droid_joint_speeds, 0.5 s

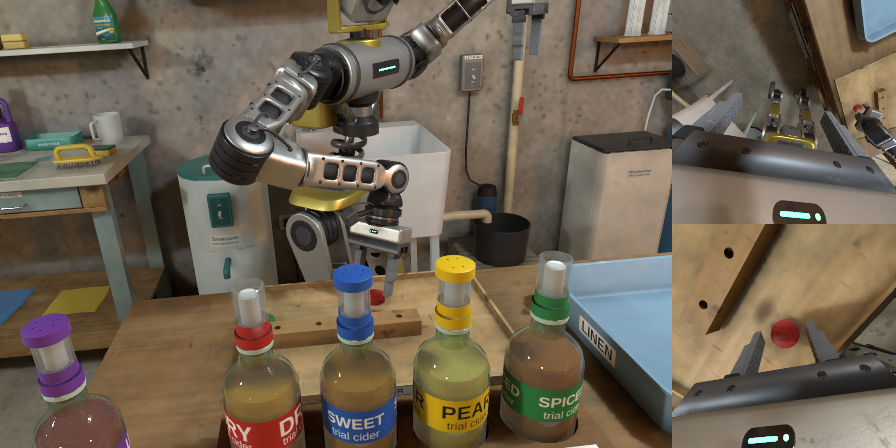R joints 51 72 -89 134 -131 89 159, 257 -317 40, -1 -30 -95, -100 2 0, 58. L joints 136 33 -105 98 -51 97 -118, 382 128 427, 0 0 -100, 0 -100 0, 110. Torso joints 470. Base. Camera 717 -1050 529, -55 74 -38, 82 57 -5

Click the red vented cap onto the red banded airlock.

[-0.06, -0.05, -0.03, -0.08, -0.08, -0.06, 0.02, 0.48, 0.00, 0.00, 0.00, 0.00, 0.00, 0.00, 0.00, 0.00, 0.000, 0.000, 0.000, 0.000]
